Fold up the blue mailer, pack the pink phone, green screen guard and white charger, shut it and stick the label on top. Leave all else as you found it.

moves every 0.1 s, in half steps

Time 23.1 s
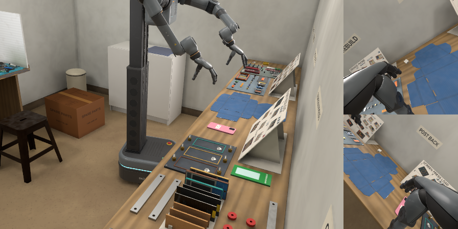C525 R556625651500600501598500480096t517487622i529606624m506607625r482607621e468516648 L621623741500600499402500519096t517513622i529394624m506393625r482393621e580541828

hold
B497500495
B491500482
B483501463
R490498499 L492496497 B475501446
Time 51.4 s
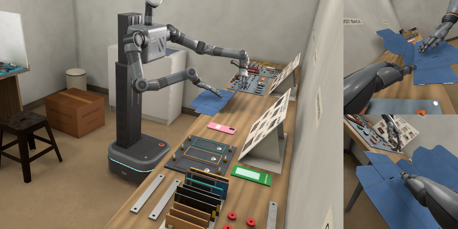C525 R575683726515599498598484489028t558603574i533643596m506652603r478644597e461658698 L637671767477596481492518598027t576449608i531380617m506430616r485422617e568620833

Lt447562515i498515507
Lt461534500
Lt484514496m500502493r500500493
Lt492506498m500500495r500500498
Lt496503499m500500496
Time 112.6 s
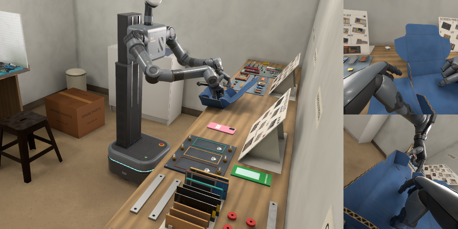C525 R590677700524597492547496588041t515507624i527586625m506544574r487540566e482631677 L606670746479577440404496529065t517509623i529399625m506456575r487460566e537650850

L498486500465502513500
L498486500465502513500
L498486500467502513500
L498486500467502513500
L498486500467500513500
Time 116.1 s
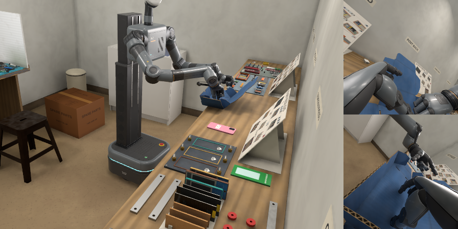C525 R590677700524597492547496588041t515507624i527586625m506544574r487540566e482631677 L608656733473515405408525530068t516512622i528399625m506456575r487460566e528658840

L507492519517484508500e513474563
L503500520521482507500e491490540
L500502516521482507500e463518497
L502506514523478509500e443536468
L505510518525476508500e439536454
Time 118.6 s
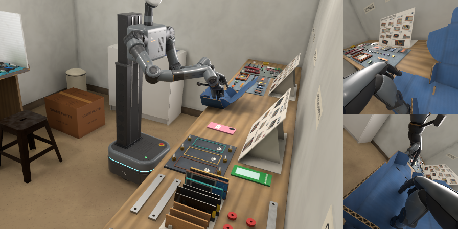C525 R590677700524597492547496588041t515507624i527586625m506544574r487540566e482631677 L603673752521591464412502452068t516512622i529399625m506456575r487460566e521663825

L484506448e524492484
L485506450e515494478
L485506454t501501500e513494476
L488504455e520492483
L488506459e522490487
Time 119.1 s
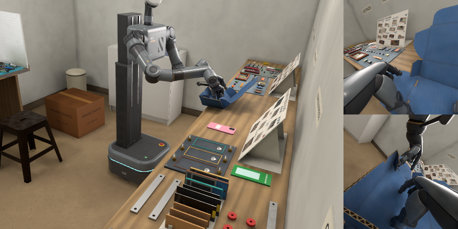C525 R590677700524597492547496588042t515507624i527586625m506544574r487540566e482630676 L599673740522591464412502452067t517511622i529399625m506456575r487460566e526661820

L491508465t501502499e514494484
L494506473t501502499
L500504488
L510502511t500502499
L521500535t499502500
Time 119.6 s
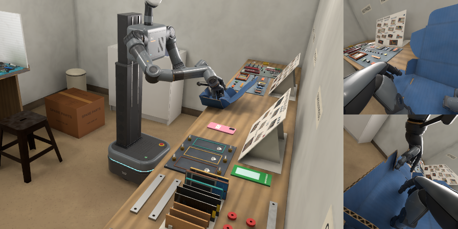C525 R590677700524597492547496588041t515507624i527586625m506544574r487540566e482631676 L598673738521591464412502452069t518513622i529399625m506456575r487460566e527661818

L530498552e488506530
L531496558e488504532
L531494558e495502537
L531492558t499500500e499498538
L525494547t500499501
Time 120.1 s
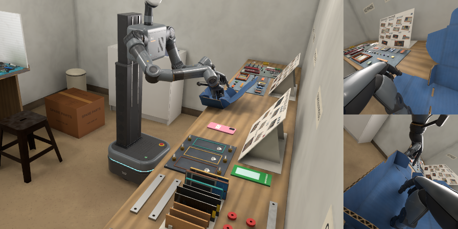C525 R590677700524597492547496588042t515507624i527586625m506544574r487540566e482630676 L605671754521591464412501452070t517514621i529399625m506456575r487460566e526661828

L515496522
hold
hold
hold
L504504497
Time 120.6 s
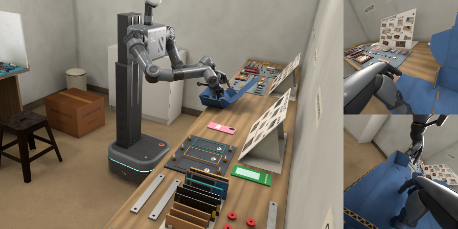C525 R590677700524597492547496588042t515507624i527586625m506544574r487540566e482630676 L606671756521591464412501452069t517513622i529399625m506456575r487460566e526661830

L504502497496504501500t500497501i500499500
L503500495484512500500
L505498495472520500500t500497501
L505498493468522501500
L505496493470522500500
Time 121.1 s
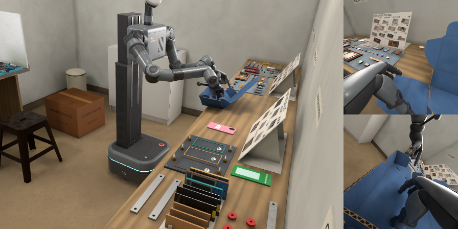C525 R590677701524597492547496588042t515507624i527586625m506544574r487540566e482630676 L606669754516583446407494464066t517510623i529398625m506456575r487460566e521662835

L505496493470522500500
L505494491468522501500
L505494491470522500500
L505494491470522500500
L505494489470522500500e499492535
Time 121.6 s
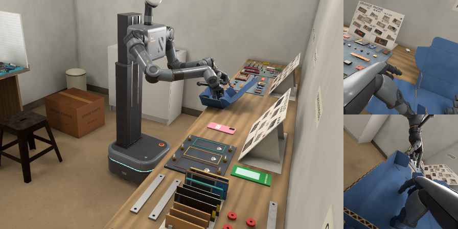C525 R590677700524597492547496588042t515507624i527586625m506544574r487540566e482630676 L606666751500562421401487489066t517509623i529398625m506456575r487460566e517661843

L503496490470522500500e503488536
L503494490468522501500e509486535
L503494490468522501500
L502494488470522500500
L502492488470522500500
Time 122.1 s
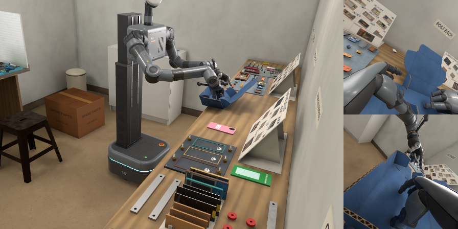C525 R590677701524597492547496588042t515507624i527586625m506544574r487540566e482631676 L605662748483536408402488514066t517509623i529398625m506456575r487460566e521657853

L500492488470522502500
L500494488470522502500e543460532
L502496488470522502500e536474511
L499494480474518502500e521496489
L489492467484512500500e511508478
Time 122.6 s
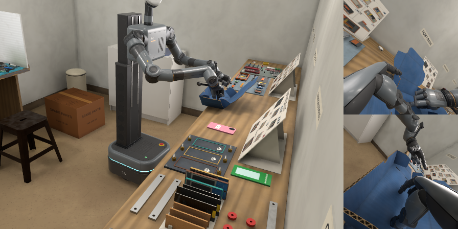C525 R590677701524597492547496588042t515507624i527586625m506544574r487540566e482630676 L603659744466512407406494534066t517509623i529398625m506456575r487460566e530650857

L484496456492506499500
L483500450
L486508456497502496500t500501500
L496518474496500488500
L507524489494498483500i500499500
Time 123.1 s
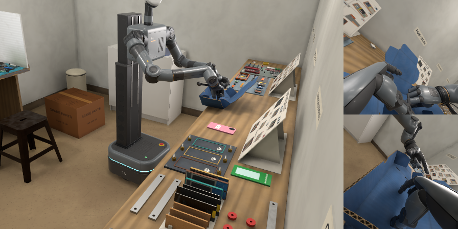C525 R590677700524597492547496588042t515507624i527586625m506544574r487540566e482630676 L599660735465510407407502536066t517510623i529398625m506456575r487460566e530653851

L513524494494500485500
L517518494494500487500
L523514491494498489500
L521514489497498490500t497501500
L513512492t495501499
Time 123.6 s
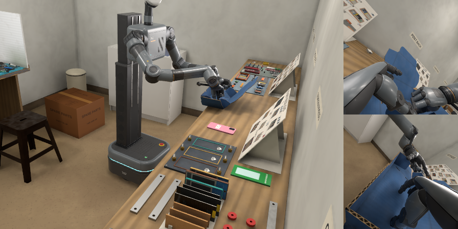C525 R590677701524597492547496588042t515507624i527586625m506544574r487540566e482630676 L603662733467508406407514534065t521509623i529398625m506456575r487460566e528658842

Lt493502499
hold
Lt492503499
Lt492504498
L506512497t491507497i500497499
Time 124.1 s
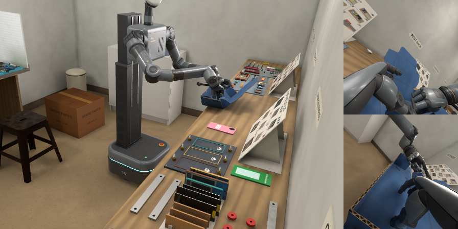C525 R590677700524597492547496588042t515507624i527586625m506544574r487540566e482630676 L604662733467508406407514534064t520508624i529398625m506456575r487460566e528658842

L511516492503500504500t491509497
L513522492505500509500
L507526495508500517500t490506497i500499500
L502526498508500517500t496498500i500502500e517484522
L498520498507500509500t497492502i499506502m500500499r500500499e509490519
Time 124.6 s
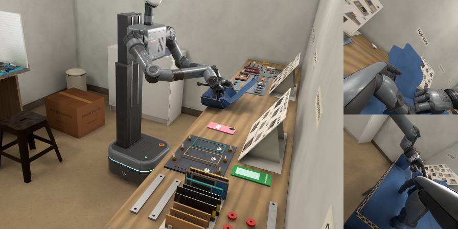C525 R590677701524597492547496588042t515507624i527586625m506544574r487540566e482630676 L605665732465509407406501535065t520508623i529398625m506456575r487460566e532655844

L496516501505500503500t497488503i499511503m500500497r500500497e497498508
L496514499t496500500i500503500m500500501r500500501e493502505
L496514499502500500500t497501499i500503499m500500501r500500501e495502505
hold
L498514500502500502500t496501498
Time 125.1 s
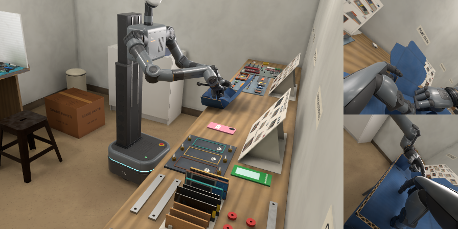C525 R590677701524597492547496588042t515507624i527586625m506544574r487540566e482631676 L604665732466511407406500535054t522501625i528405625m506456575r487460566e533654846

L496516501505500503500t495501498i500501499
Lt495498500i500505501
L496518499505500503500t495492500i499513501m500500497r500500497
L494520499t496486500i499517501
L496520499505502503500i499514500m500500497r500500497
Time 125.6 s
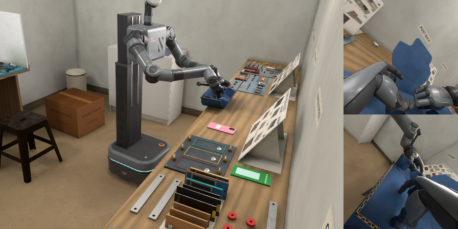C525 R590677701524597492547496588042t515507624i527586625m506544574r487540566e482631676 L603665733465513407406498535034t522487625i527418626m506456572r487460564e533653848

L496520499505502505500t495490499i499511499m500500497r500500497
Li500506499m500500497r500500497
L498520498505500505500t496498499i500503499r500500498
L498520498505500505500t496504500i501497500m500500501r500500501
L498520500505500505500t496508500i501494500m500500505r500500505
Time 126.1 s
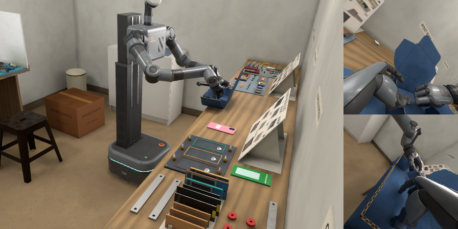C525 R590677700524597492547496588042t515507624i527586625m506544574r487540566e482631676 L602666733465515408406495535021t522479624i526427625m506456570r487460562e534652850

L498520500505502505500t495509500i501492501m500500506r500500506
L498520498505502505500t494509499i500492500r500500504
L498522498t493509499i501493500
Lt492509499i501494500
Lt491509499
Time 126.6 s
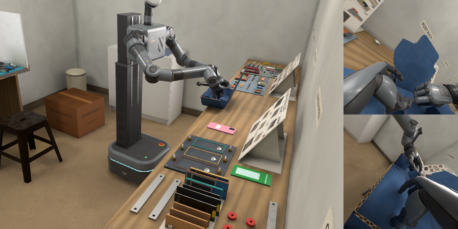C525 R590677700524597492547496588041t515507624i527586625m506544574r487540566e482631676 L602666733464515408407493535031t522485623i527420625m506456575r487460567e535651851

L500524498t490508499i500496500
Lt489507499
Lt488506499
hold
Lt487505499
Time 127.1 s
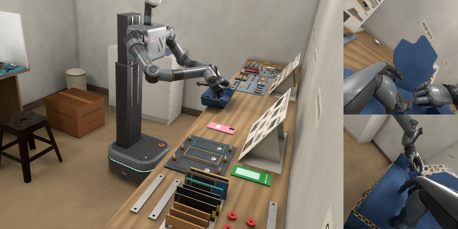C525 R590677700524597492547496588042t515507624i527586625m506544574r487540566e482631676 L602665733464516408407493535035t520489623i527418625m506456575r487460567e535651851

Lt487505499
L496528499503500504500t494501500i500499500
L495528497505500507500t497494500i500505500m500500499r500500499
L493530497505500509500t497488499i499511499m500500497r500500497
L496530499506500511500t498485498i499514498
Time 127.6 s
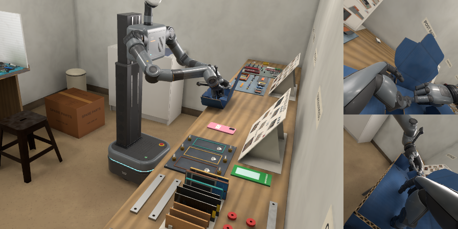C525 R590677700524597492547496588041t515507624i527586625m506544574r487540566e482631676 L601666733464516408407489535021t521479623i526428624m506456573r487460565e536650851

L498528498506500513500t497486498i499512498m500500497r500500497
L498526498506498513500t496490498i499508499m500500497r500500497
L500522498506498513500t496493499i500504500m500500497r500500497
L500520498506500513500t496500500i500499501m500500497r500500497
L498518498506500513500t496503501
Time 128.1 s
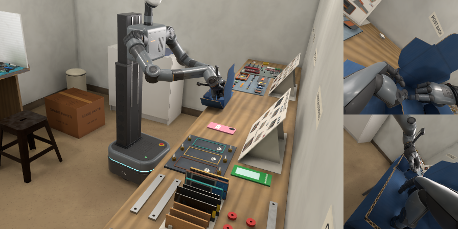C525 R590677700524597492547496588041t515507624i527586625m506544574r487540566e482631676 L601667733463517409408478533000t521465621i525442622m506456569r487460560e536650852

L498518498508500511500t497507501i501493502m500500501r500500502
L500520498505500509500t497509502i501491503m500500505r500500505
Lt497509502i501490503m500500506r500500506
L500522498503500506500t496507501i501490502
Lt495506501i501489502
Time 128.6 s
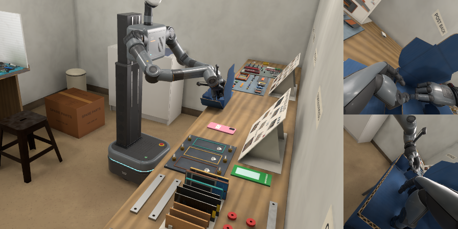C525 R590677700524597492547496588041t515507624i527586625m506544574r487540566e482631676 L600667733463517409409475532010t520474623i525438624m506456574r487460566e536650852

L502522498i501488502m500500501r500500501
Lt494505500i501487502
Lt493504500i501487502
Li501487501
Lt492503500i501487501
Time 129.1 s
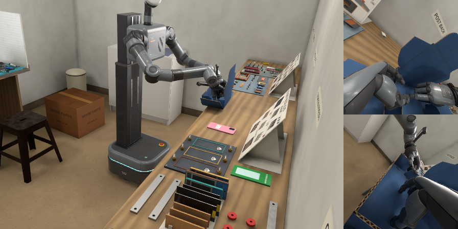C525 R590677700525597492547496588041t515507624i527586625m506544574r487540566e482631676 L600667733463517409409475532016t519477624i525435625m506456575r487460567e536650852

Li501487501
Lt493501499i501486501
hold
Lt493500499i501487501
hold
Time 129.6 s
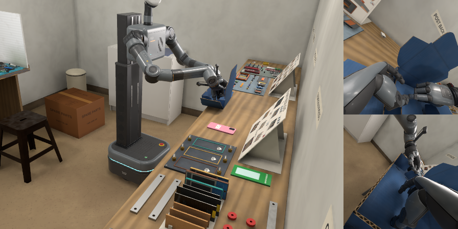C525 R590677700525597492547496588041t515507624i527586625m506544574r487540566e482631676 L600666733463517409409475533016t517477624i525432625m506456575r487460567e536650852

hold
L506530497t497500500i500495501
L508532497t500494499i500503499m500500499r500500499
L510532497t500488498i499509498m500500497r500500497
L509530495t500485496i499511496
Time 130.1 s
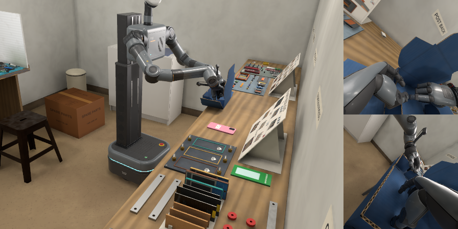C525 R590677700525597492547496588041t515507624i527586625m506544574r487540566e482631676 L600667733463518409409475532006t519471623i525441623m506456574r487460566e536650851

Lt499488497m500500497r500500497
L504524497i500502500m500500497r500500497
Lt499498500i500497502m500500497r500500497
Lt499501501i500495503m500500497r500500497
Lt499503501i501493503m500500497r500500497
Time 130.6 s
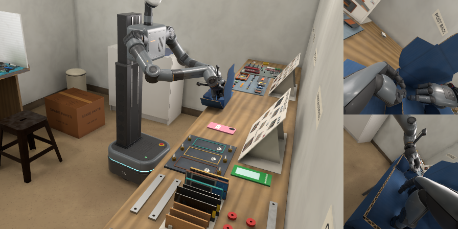C525 R590677700524597492547496588041t515507624i527586625m506544574r487540566e482631676 L601668733463518409409475532000t518462621i524448621m506456569r487460561e536650851

Lt499505501i501492503m500500497r500499498
Lt499506502i501491503
L506522497i501490503m500500501r500499501
L509520495t498505501m500500503r500500503
Lt498504501m500500504r500500504
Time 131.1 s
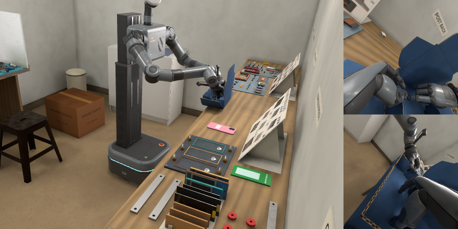C525 R590677700525597492547496588041t515507624i527586625m506544574r487540566e482631676 L601667732463517409409475533000t519467623i524448621m506456569r487459561e537650851

Li501489503m500500504
Lt498503500r500500503
Lm500500502
R499528496t502497500 Li501488503
R499518496t502496500i500503500 Lm500500501r500500501
R499504496t502494500i500505500m500500501 Lt498502501m500500501
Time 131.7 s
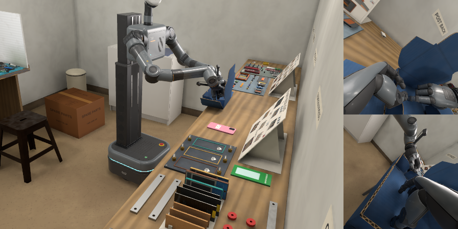C525 R590677700524597492547496588044t515506624i527588625m506544574r487540566e482631676 L601667732463517409409475532001t519469623i524448621m506456572r487459565e537650851

R499482496t502493500i501506500r500500501
R502456498 Lm500500501
R502434500 Lr500500501
R500428498t500501500i500497500
R491430481504502499500t500507500i499491500
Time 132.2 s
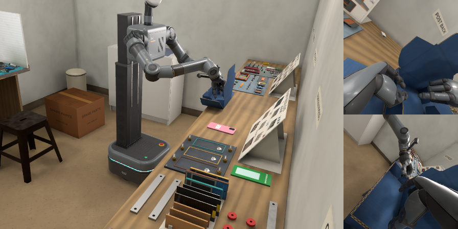C525 R589662700523597492547496588050t517501624i528591625m506544575r487540567e482627673 L602667732463517409409475532001t519469623i524447622m506456573r487459566e537650850

R482436462508504499500t500510500i499490500
R470458434512506500500t500506500m500500499r500500499
R459478413514508500500t500499500i500499500m500500501r500501500
R456488401516510498500t500502500i500499500m500500501r500501500
R454488402518510497500t500502500m500500501r500500501
